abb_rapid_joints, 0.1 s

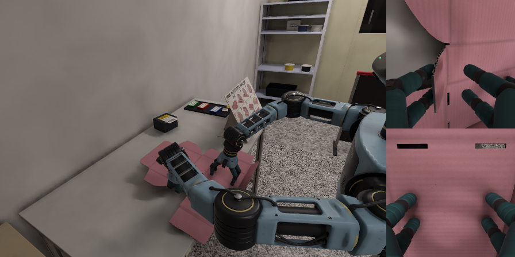R joints 92 16 -104 82 -96 71 65, 532 -22 842, 19 1 -98, -98 -6 -19, 84, tips 19 -50 131, 19 50 131, -19 50 131, -19 -50 131. L joints 91 36 -97 66 -70 63 -64, 626 159 905, 19 -40 -90, -3 -92 40, 32, tips 19 24 131, 19 -24 131, -19 -24 131, -19 23 131. Torso joints 638. Base. Camera 201 662 1501, 51 -72 -48, -83 -56 -5
T_ROB_R: MoveAbsJ [91.9,15.7,-104.5,81.7,-96.2,71.3,64.6], vmax, fine, tool0;
T_ROB_R: g_MoveTo 83.9;
T_ROB_R: Set_thumb [18.9,-49.6,131.0];
T_ROB_R: Set_index [18.6,50.5,130.7];
T_ROB_R: Set_middle [-18.6,49.8,130.8];
T_ROB_R: Set_ring [-18.6,-50.2,131.0];
T_ROB_L: MoveAbsJ [91.4,35.9,-97.1,66.4,-70.3,63.4,-63.8], vmax, fine, tool0;
T_ROB_L: g_MoveTo 31.7;
T_ROB_L: Set_thumb [18.6,23.5,131.4];
T_ROB_L: Set_index [18.6,-24.3,131.4];
T_ROB_L: Set_middle [-18.6,-23.8,131.5];
T_ROB_L: Set_ring [-18.6,23.1,131.1];
Set_torso [637.8];
Set_base [0.0,0.0,0.0];

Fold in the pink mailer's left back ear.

T_ROB_R: MoveAbsJ [91.2,15.7,-105.5,81.9,-98.1,69.9,65.7], vmax, fine, tool0;
T_ROB_R: g_MoveTo 69.1;
T_ROB_R: Set_thumb [18.9,-48.6,131.1];
T_ROB_R: Set_index [18.6,43.0,131.7];
T_ROB_R: Set_middle [-18.6,50.3,131.1];
T_ROB_R: Set_ring [-18.6,-50.1,131.0];
T_ROB_L: MoveAbsJ [99.0,20.0,-105.9,61.3,-81.4,72.8,-47.1], vmax, fine, tool0;
T_ROB_L: g_MoveTo 28.4;
T_ROB_L: Set_thumb [18.6,21.5,131.4];
T_ROB_L: Set_index [18.6,-22.6,131.3];
T_ROB_L: Set_middle [-18.6,-22.9,131.3];
T_ROB_L: Set_ring [-18.6,22.1,131.1];
Set_torso [637.0];
Set_base [-0.1,0.0,0.0];
